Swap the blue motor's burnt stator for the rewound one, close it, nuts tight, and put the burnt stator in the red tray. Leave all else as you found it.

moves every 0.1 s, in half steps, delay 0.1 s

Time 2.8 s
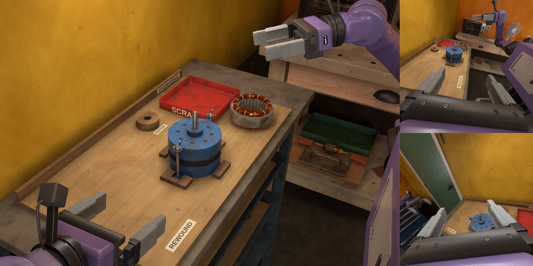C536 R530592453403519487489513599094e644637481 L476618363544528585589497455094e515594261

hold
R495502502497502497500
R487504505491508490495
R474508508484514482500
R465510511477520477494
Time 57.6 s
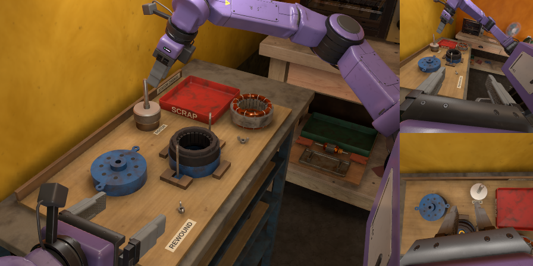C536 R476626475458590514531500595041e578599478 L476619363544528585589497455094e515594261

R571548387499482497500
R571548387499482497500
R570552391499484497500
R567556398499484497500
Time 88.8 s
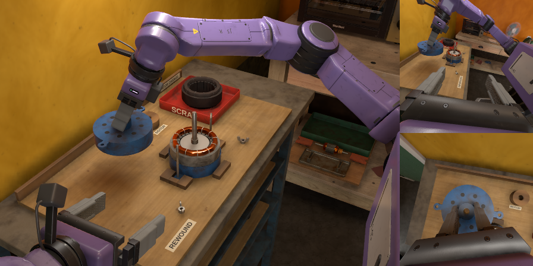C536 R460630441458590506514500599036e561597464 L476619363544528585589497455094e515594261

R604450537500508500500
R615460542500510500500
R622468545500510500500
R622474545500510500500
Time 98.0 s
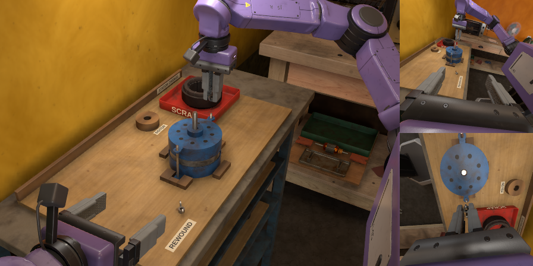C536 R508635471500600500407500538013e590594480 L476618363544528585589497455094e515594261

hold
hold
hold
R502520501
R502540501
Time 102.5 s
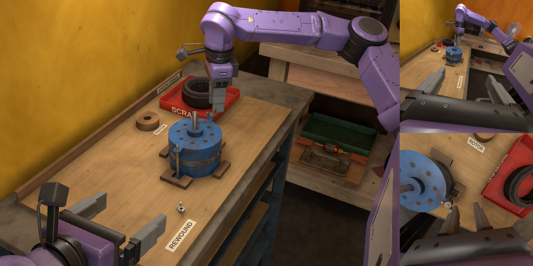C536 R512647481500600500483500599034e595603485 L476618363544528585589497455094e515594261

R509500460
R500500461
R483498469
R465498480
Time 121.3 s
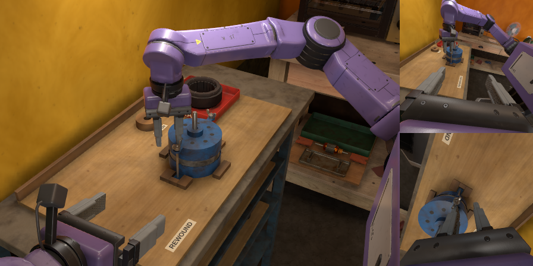C536 R484647444500600500402500481034e565596468 L476619363544528585589497455094e515594261

R514498454
R513498447
R507500449
R499500458
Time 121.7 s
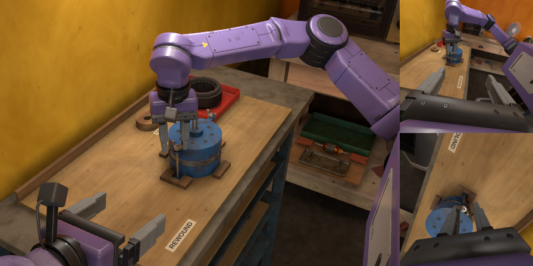C536 R487647438500600500402500481034e566596468 L476619363544528585589497455094e515594261

R483502469
R468502479
R460500491
R462500501
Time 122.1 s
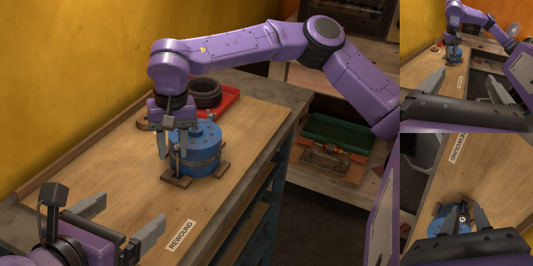C536 R485647432500600500402500481034e562595465 L476618363544528585589497455094e515594261

R469500517
R480500535
R488500547
R489500554
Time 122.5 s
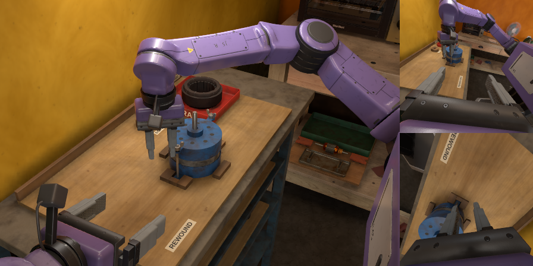C536 R480647433500600500402500481034e559596462 L476619362544528585589497455094e515594261

R493500551
R502502540
R517500527
R533500519
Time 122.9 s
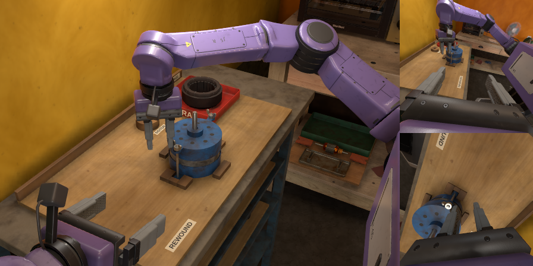C536 R479647442500600500402500481034e560597463 L476619363544528585589497455094e515594261

R539498511
R539500500
R529500493
R517500492
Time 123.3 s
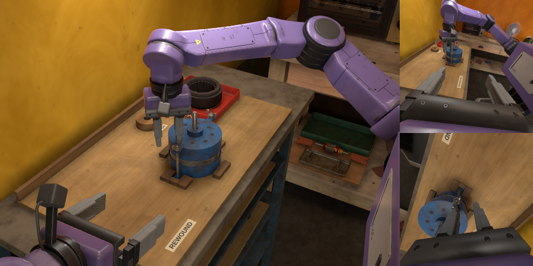C536 R484647444500600500402500481034e565596468 L476619363544528585589497455094e515594261

hold
hold
hold
R504498482
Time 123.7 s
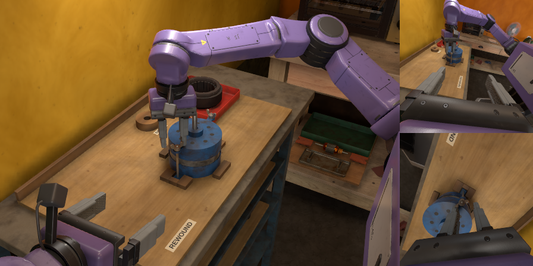C536 R486647443500600500402500481034e566596469 L476619363544528585589497455094e515594261

R507498464
R509498449
R508500447
R501500452
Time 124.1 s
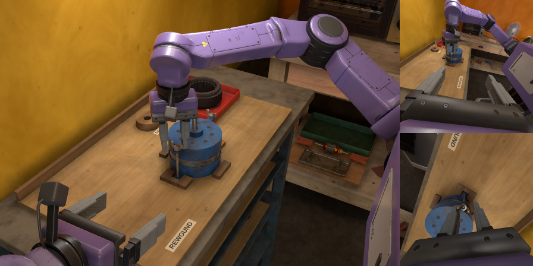C536 R487647439500600500402500481034e566596468 L476619363544528585589497455094e515594261

R491500466
R476500476
R463500486
R460500496
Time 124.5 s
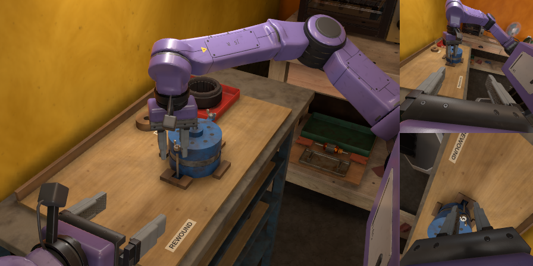C536 R486647432500600500402500481034e563595465 L476618363544528585589497455094e515594261

R464500508
R475500526
R484502541
R488500552
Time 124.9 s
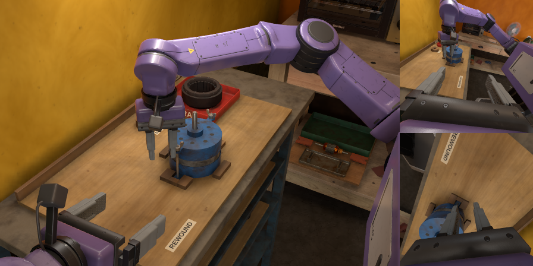C536 R480647433500600500402500481034e559596461 L476619362544528585589497455094e515594261

R489500554
R499502548
R511502535
R527500523
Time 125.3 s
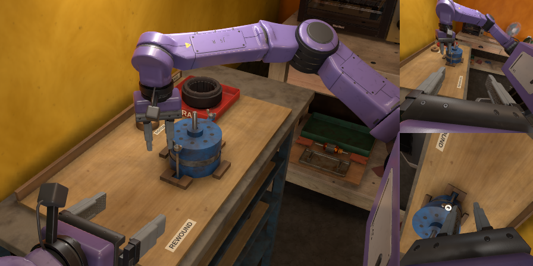C536 R479647441500600500402500482034e560597463 L476619363544528585589497455094e515594261

R537498514
R540498504
R536498492500498500500
R525498474500486500500
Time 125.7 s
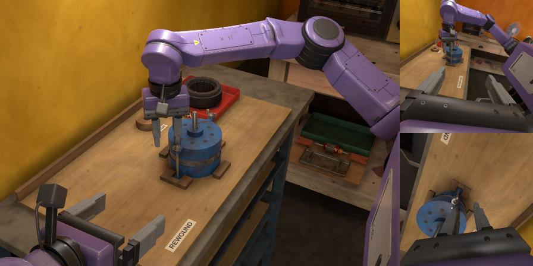C536 R483648444500600500402500481034e564596467 L476619363544528585589497455094e515594261

R517500462500472500500
R515500467501462498500
R517500481501458498500
R513500495500468500500
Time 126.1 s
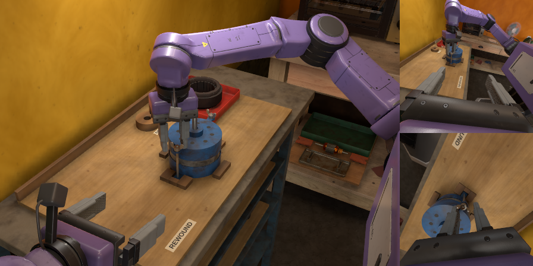C536 R487648439499600500405500469034e566595468 L476619363544528585589497455094e515594261

hold
hold
R500500500500500500466
hold
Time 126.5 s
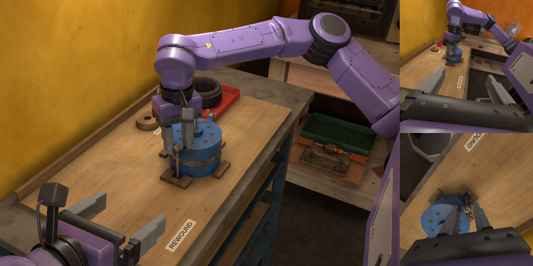C536 R489648439499600500410500456034e567595469 L476618363544528585589497455094e515594261

hold
hold
R501500498500508500500
R501500498500544500500
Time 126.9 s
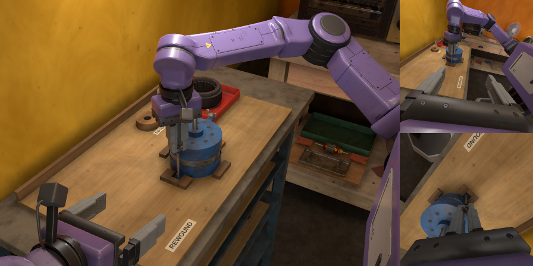C536 R488648439499600500410500457012e567595469 L476619363544528585589497455094e515594261

R501500498500586500500
R501500498500618500500e497510503
R500500500500630500500
R498500499500636500500
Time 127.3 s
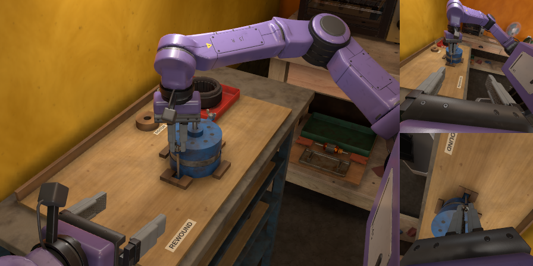C536 R489648439499600500400499503012e567596469 L476619363544528585589497455094e515594261

R498500499500636500500
R498500499500638500500
R496500498500638500500
R496500500500638500500
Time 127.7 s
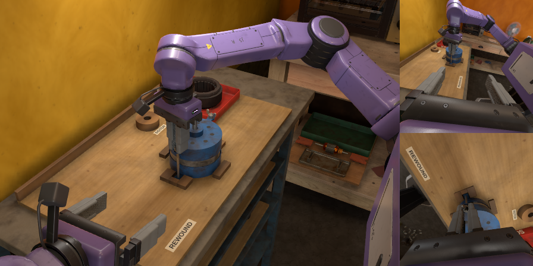C536 R489648439500600500431500573012e567597469 L476618363544528585589497455094e515594261

R496500500499640502500
R497500501501640503500
R497500501502640501500
R497500503502640501500
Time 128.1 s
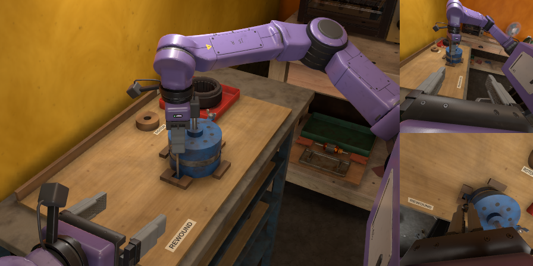C536 R489648438500600500502500600012e566598470 L476618363544528585589497455094e515594261

R497500503500642500500e496516505
R497500503500644500500
R498500504502644501500
R498500504502644501500
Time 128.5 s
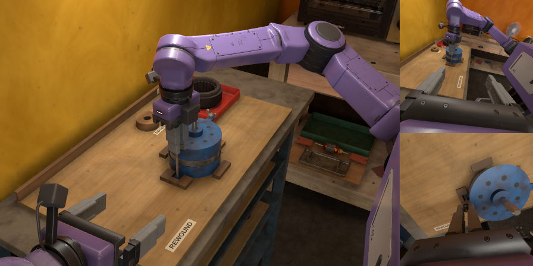C536 R489648438500600499572500569013e566600471 L476619362544528585589497455094e515594261

R498500504503644499500
R500500504501644498500
R500500504501646498500
R500500504500646500500
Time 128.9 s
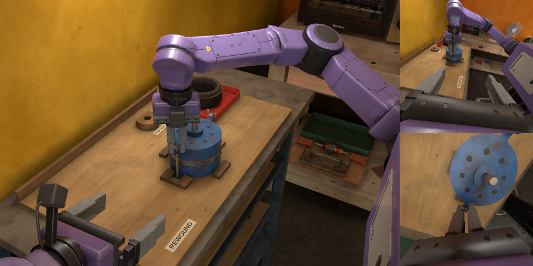C536 R488648438500600500600500499013e565602471 L476619362544528585589497455094e515594261

R502500505500644500500
R502500505500632500500
R504500506499616497500
R505500509499604497500
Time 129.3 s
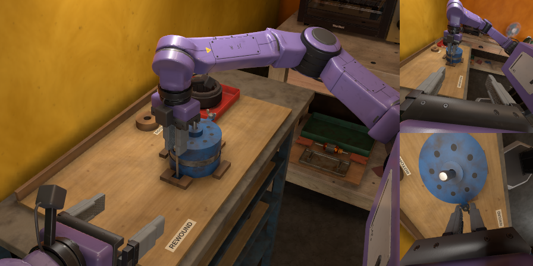C536 R488648438499600500574501433021e565604471 L475619362544527585589497455094e515594261

R509500510499594497500
R512500512499570497500
R515500511499544497500
L508496506
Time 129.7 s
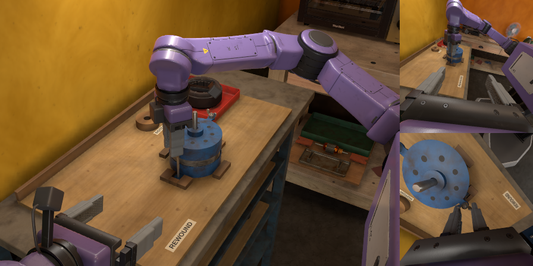C536 R487648437499600500539500408025e564605471 L475619362544527586589497455094e515594261

hold
hold
hold
R515500520500508496522
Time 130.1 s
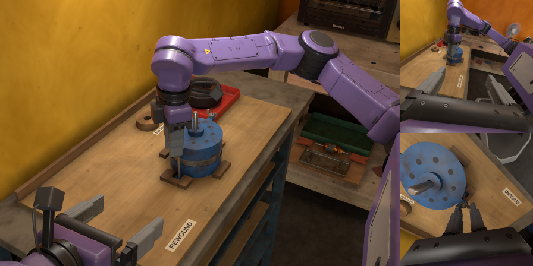C536 R487648436498600500534501406020e564606472 L475619362544527586589497455094e515594261

hold
R517502516501506494500
hold
R498488495 L498500495
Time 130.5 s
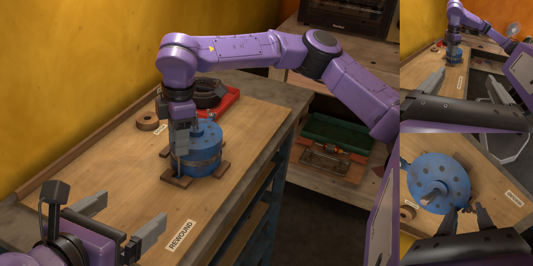C536 R489648440499600499531500405042e566606473 L477618364544528585589497454094e515594262

R494464493 L495502491
R500436500500490500500 L498500495
R507414510500474500500
R516412524500460500500
